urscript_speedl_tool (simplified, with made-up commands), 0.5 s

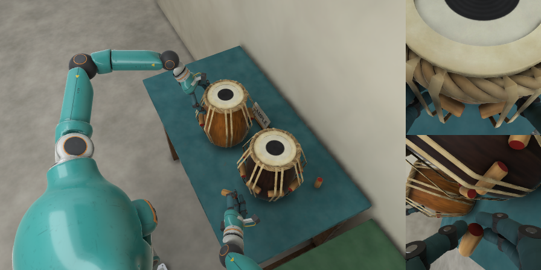R 47 1010 449, 12 34 93, 42 83 -36, 12, tips 0 -15 146, 12 10 144, -12 18 147. L -49 955 842, 53 83 -14, -27 1 -96, 88, tips 0 51 145, 12 -53 146, -12 -56 146. Base. Camera 1919, -6 81 58, 100 7 0

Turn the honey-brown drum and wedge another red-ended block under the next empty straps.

right: speedl(in_tool([-0.112, -0.154, 0.178, 0.02, 0.59, 0.48]), a=5)
right: rq_move(254)
right: set_thumb([0.000, 0.004, 0.000])
right: set_index([0.000, -0.002, 0.000])
right: set_middle([0.000, -0.002, 0.000])
left: speedl(in_tool([-0.001, -0.003, -0.001, -0.02, 0.00, 0.03]), a=5)
left: rq_move(107)
left: set_thumb([0.000, 0.000, 0.000])
left: set_index([0.000, 0.000, 0.000])
left: set_middle([0.000, 0.000, 0.000])
set_base([0.000, 0.000, 0.000])
